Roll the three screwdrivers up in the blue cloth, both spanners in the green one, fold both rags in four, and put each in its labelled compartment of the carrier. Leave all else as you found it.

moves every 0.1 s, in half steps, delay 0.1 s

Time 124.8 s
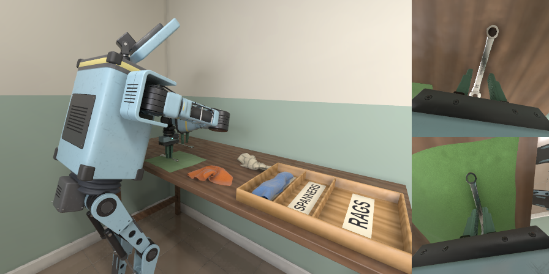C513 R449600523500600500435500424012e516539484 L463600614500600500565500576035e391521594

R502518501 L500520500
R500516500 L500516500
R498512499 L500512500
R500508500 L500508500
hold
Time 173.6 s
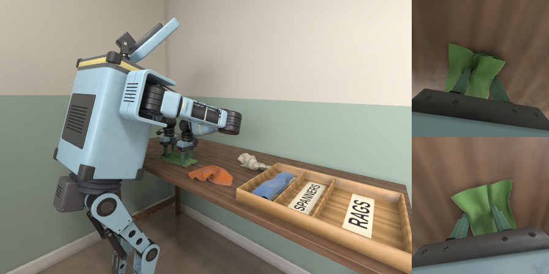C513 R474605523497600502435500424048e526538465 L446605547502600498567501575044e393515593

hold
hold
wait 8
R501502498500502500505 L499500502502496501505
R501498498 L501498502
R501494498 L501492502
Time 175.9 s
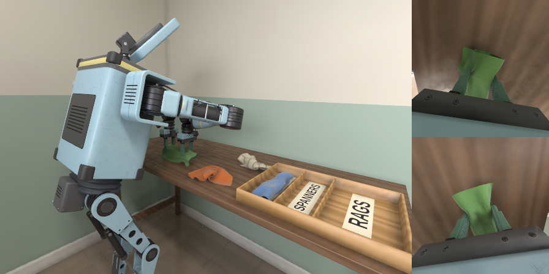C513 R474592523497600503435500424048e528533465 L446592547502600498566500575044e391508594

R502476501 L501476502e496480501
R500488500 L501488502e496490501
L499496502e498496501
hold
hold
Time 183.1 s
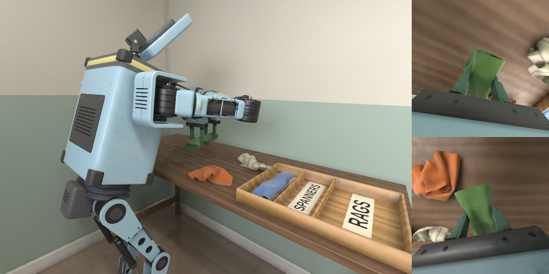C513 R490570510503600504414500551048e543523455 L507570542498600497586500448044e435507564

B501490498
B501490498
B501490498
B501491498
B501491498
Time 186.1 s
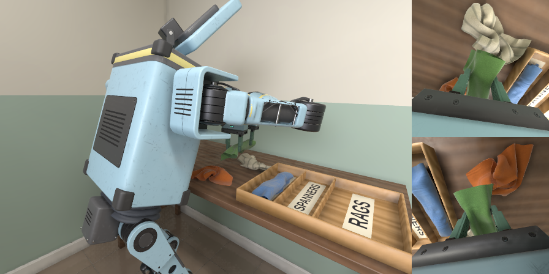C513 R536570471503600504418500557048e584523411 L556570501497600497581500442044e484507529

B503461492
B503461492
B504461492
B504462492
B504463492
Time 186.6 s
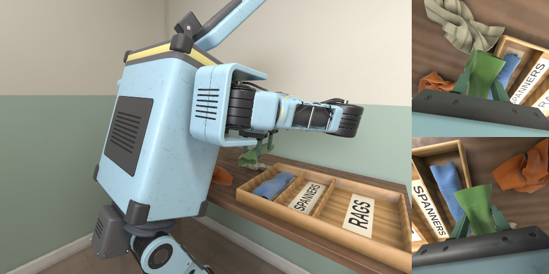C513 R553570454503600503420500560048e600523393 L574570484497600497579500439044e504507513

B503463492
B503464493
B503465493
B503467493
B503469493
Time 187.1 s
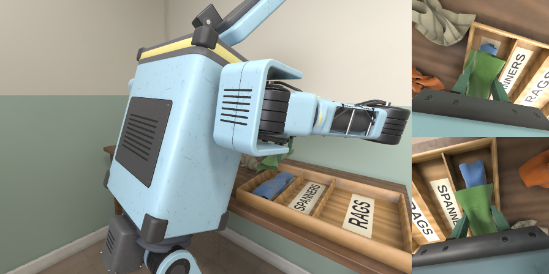C513 R569570438503600503422500562048e614523375 L591570467497600497578500437044e521507498

B503471494
B503473494
B502475495
B502477495
B502480496
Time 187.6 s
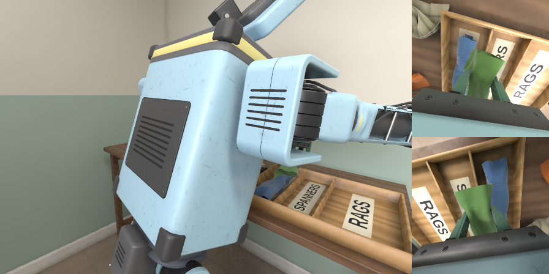C513 R581571425503600503423500564048e624523361 L604570453497600497576500435044e535507486

B502483496
B501486497
B501488498
B501491499
B501494499
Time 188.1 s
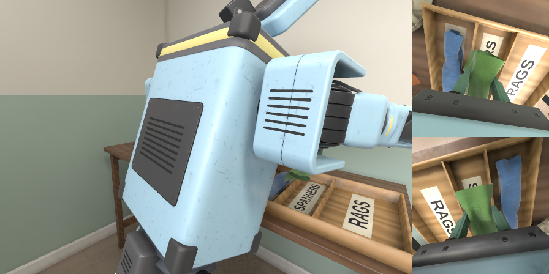C513 R588570417503600503424500565048e630523353 L611570445497600497575500434044e543507479

hold
hold
hold
hold
hold
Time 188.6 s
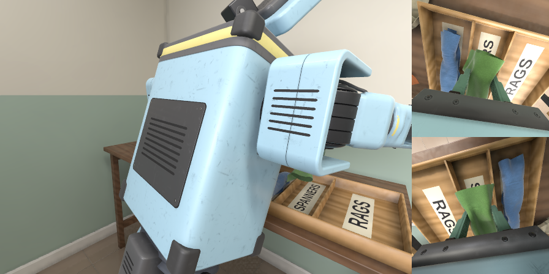C513 R589570416503600503424500565048e632523351 L612570444497600497575500434044e544507478

R500500500500500500500 L500500500500500500500
R500500500 L500500500
hold
hold
hold
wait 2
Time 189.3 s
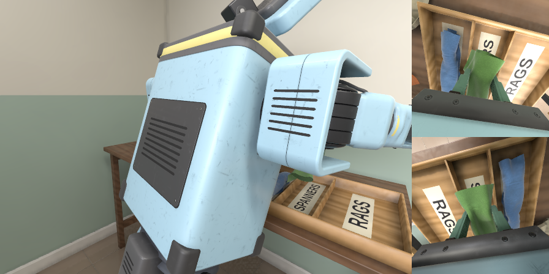C513 R589571416504600503424501565048e632523351 L612570444497600497575501433044e544507478

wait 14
R518500480494502492500 L520500480492498492500
R533502461486502484500 L538500458486500482500
R539502454484504481500 L541502453485500479500
R536504458484504481500e505472487 L541504455484500481500
R532506463486502484500e504460491 L537506460484500483500
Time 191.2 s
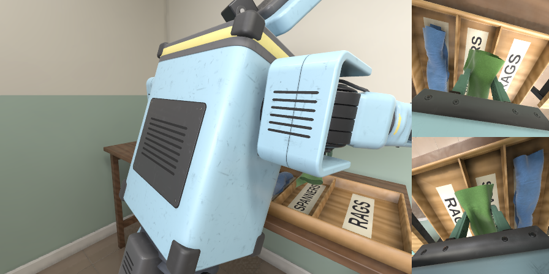C513 R595571409513599495425513565048e632521349 L618571437507599490573488433044e545510477

R529506466488502484500e502458494 L532506465486500484500
R527506470489502487500e499464496 L529506468487500486500
R524508473490502489500e499478496 L526506474488498489500
R518512480492502492500 L520510478492498492500
R514512485494502492500 L515514483494498492500
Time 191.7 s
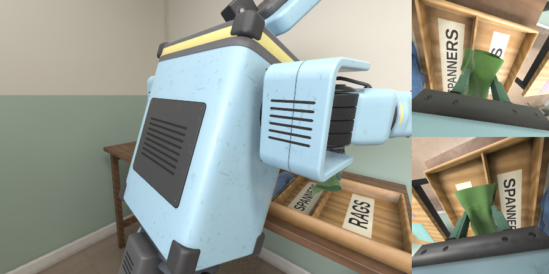C513 R603573400526595483429531564048e633512347 L627573428519595478569470434044e546515474

R511518488495500495500 L513518489495498495500
R508526492497500495500 L508526492495498497500
R506536493 L508536494497498497500e501518496
R505542495 L505542495497498497500e502518494
R503540497498502499500 L505538495
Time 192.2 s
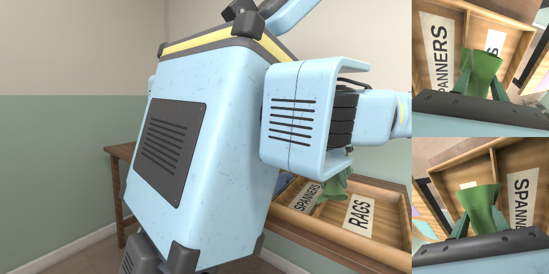C513 R606579397531593479431537562048e633515347 L630579425524593474568465436044e547520472

R501530498499502498500 L502530499499498498500
R495522503 L495522503
R489512510 L489512510
R481508516 L484506514
R478506519 L479506517
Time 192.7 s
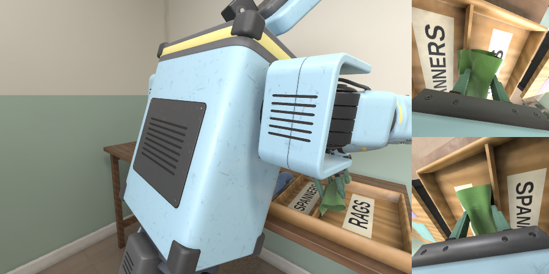C513 R606587397532592478432538562048e632519349 L629587425525593473567463436044e546524473

R474508522 L474508522
R471510525 L471510525
R470512527 L471512525
R471512525 L471512525
R474512522e489506532 L474510520e481498526
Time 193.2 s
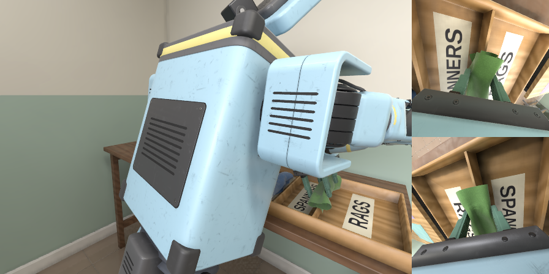C513 R599590404532592478432538562048e630523358 L622589431525593473567463436044e541525482

R479512517e491504527 L479510515e486498521
R484510512 L487510511e490502516
R487512511 L487512511e491506512
R489510512503500503500 L489510510501496502500
R489512510507500506500 L489512510503498505500
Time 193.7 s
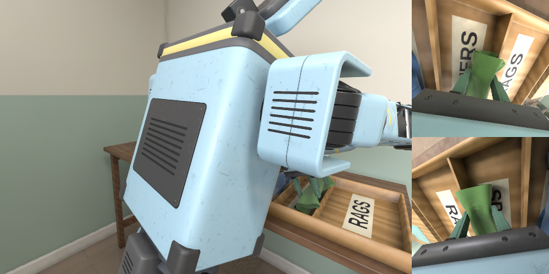C513 R593593408532592478432538562048e627525366 L617593436525593473567463436044e537525487

R490516508510500511500 L490516506506498510500
R492516508511500513500 L492514506509498513500
R492516506513502514500 L495514505511498515500
R494514507512502516500 L495514503512498516500
R495514505514500516500 L495514503512498516500
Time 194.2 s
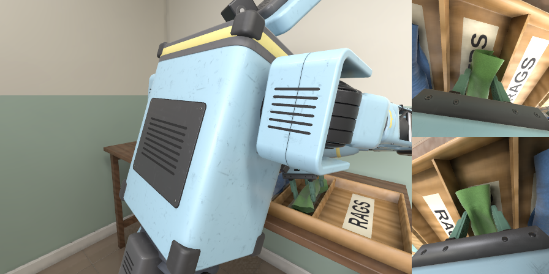C513 R591597410523596486429526565048e628528362 L614597438516597480571475434044e539525484

R495514505514500516500e507524458 L495514503512498516500
R495514505514500516500 L495514503514498516500
R495514505514500516500 L498514501514498516500
R497510503513502514500 L498510499511498513500
R498508501510500511500 L498508499508498508500
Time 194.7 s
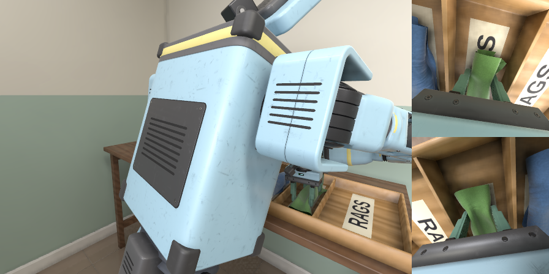C513 R589601412508600499426507567048e630533351 L613601439501600493573495432044e545525475

hold
L501502498501498502500
hold
L501500498
hold
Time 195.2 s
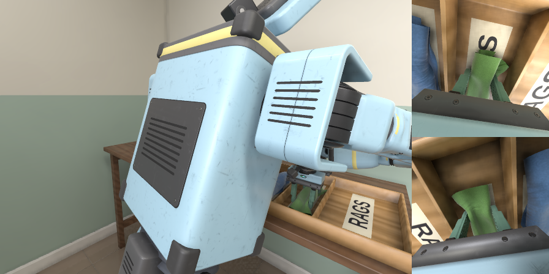C513 R589602412503600503426501567048e630534348 L613602439497600498573501432044e547526471

hold
L501500498498498499500
R499500502500502500512 L501500498498498499514
L501500498500500500500
hold
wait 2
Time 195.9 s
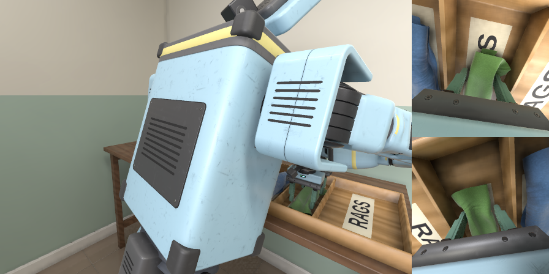C513 R589602412503600503426501568060e630534348 L613602439497600498573501432058e547526471

R501496498 L502498501
R500488500 L502490501
R500478500 L500478500
R500468500 L499466502e497474510
R500458500 L499456502e499468510
R500450500 L500452500e497468510
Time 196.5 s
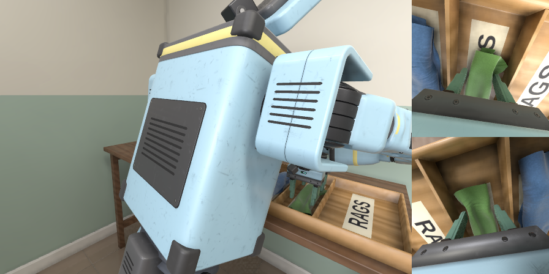C513 R589598412503600503426501568060e631532348 L613597439497600498573501432058e547523472

R501448498 L502450501e496470507
R502448501500500500496 L502446501500500500497
R501444498 L498444506501492498500
R501440496500500500497 L495440513501482498500
R502434494 L490434522502476499500
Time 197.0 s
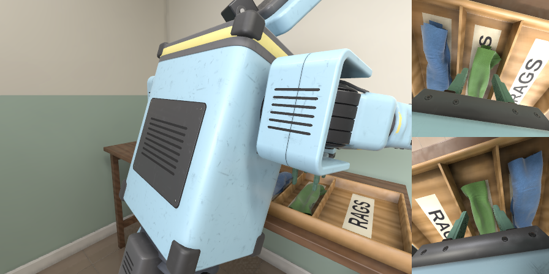C513 R589583411503600503426500568056e632525347 L613583440497600498575500433055e546515475

R501432490500500500497 L486432529502474499495e480452528
R501440488 L488438532502474499500e479454525
R501456490 L491454527502474499500
R500474494 L494474515502480499500
hold
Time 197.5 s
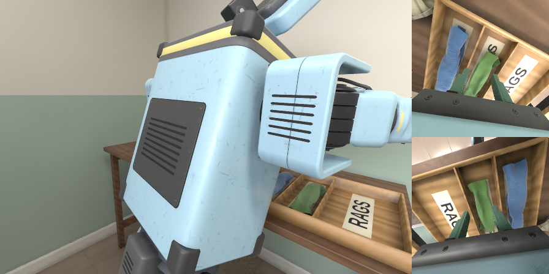C513 R589567409504600504426500568050e633516345 L610567447500600499588500453050e541504481

hold
hold
hold
hold
B499503501
B499507502
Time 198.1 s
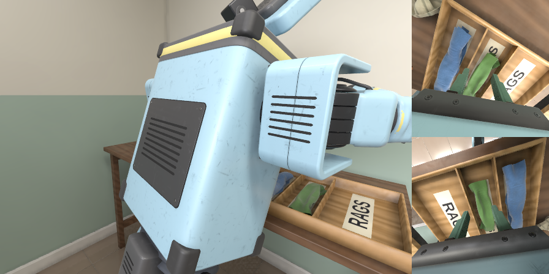C513 R589566409504600503426500568050e633515345 L609565447500600500590500457050e541503482

B498511504
B497515506
B496518507
B495522508
B494526509
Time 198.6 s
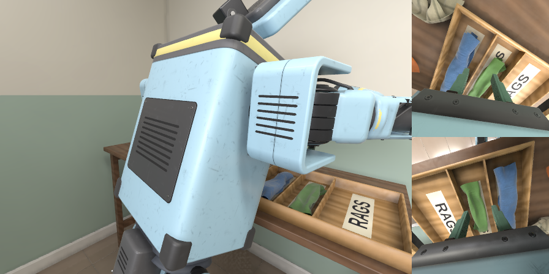C513 R583566415503600503425500566050e628515352 L602566455500600500591500458050e534503487

B493529511
B493531512
B492533512
B492535513
B492536514
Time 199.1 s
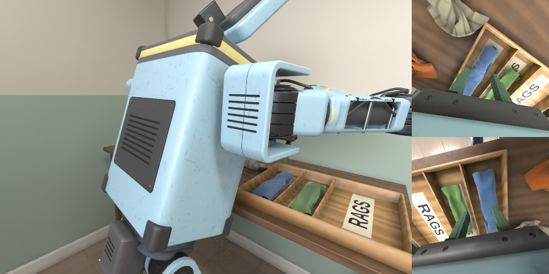C513 R567566430503600504422500563050e616515367 L585566470500600500593500462050e516503498

B491537514
B491538514
B491537514
B492536514
B492536513
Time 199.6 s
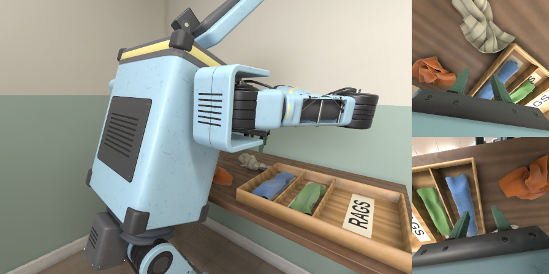C513 R548565446503600504419500558050e600515386 L563565487500600500595500467050e493503512

B492535513
B492532512
B493530511
B494527510
B495524509
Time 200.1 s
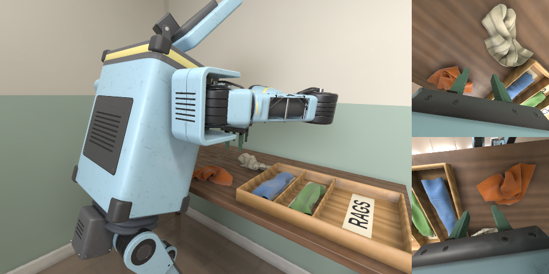C513 R530565459503600504416500555050e585515402 L544565501500600500596500472050e472503523

B496520508
B496517506
B497513505
B498509503
hold
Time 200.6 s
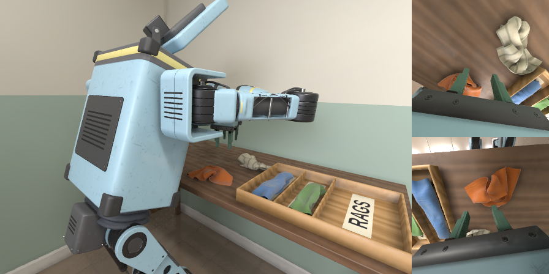C513 R520565466503600504415501553050e576515412 L533565508500600500597500474050e460503529

hold
hold
hold
hold
hold
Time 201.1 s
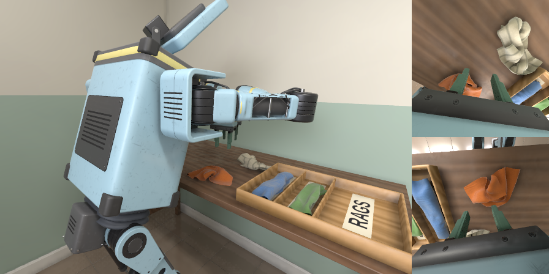C513 R520566466503600504415500552050e575515412 L533565508500600500597500474050e459503529

hold
hold
R506504491500490500500 L491500504499488504500
R512506485500480500497 L481500508498476506497
R516508479498476499500 L479500509498470506500
R514508479498476501500 L479500509498470508500
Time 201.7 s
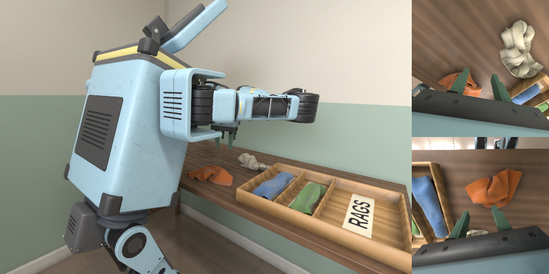C513 R522566465503600504411500546048e576516410 L531566509498600499599502483048e458503530

R513508481498478501500 L477502508498472508500
R515508483500478500500 L478502507498472508500
R513508483500476500500 L480502507498470508500e490494508
R513508483498476499500 L480502505498470508500
R512508485498478499497 L481502503498472508497
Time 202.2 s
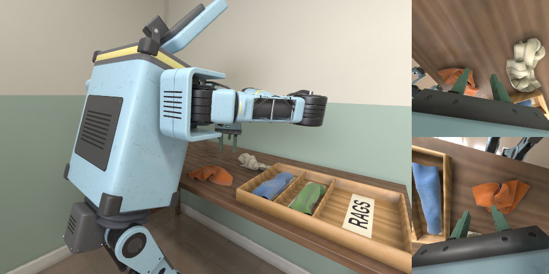C513 R525568460501600503403500525047e578517402 L525566512492600496599508511047e455502533

R512508485498478499500 L478502505498472508500
R512510485498478499500 L478502505498472508500
R510510486500478500500 L481502503498472506500
R509510488500476500500 L483502502498472506500
R509508490498476501500 L483502502498470508500e490496506
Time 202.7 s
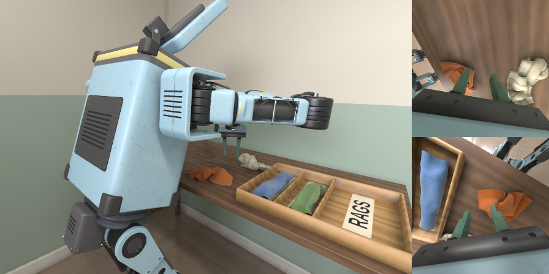C513 R529571456501600502400501504044e579518396 L520566513487599491592515537044e452503535

R506508491498478501497 L484504500498470508500e490494506
R506510491500478500500 L484502498498472508497
R504512491500476500500 L484504498498472508500
R503508495498476499500 L486502496498472506500
R503510497498478499500 L485504494498472508500
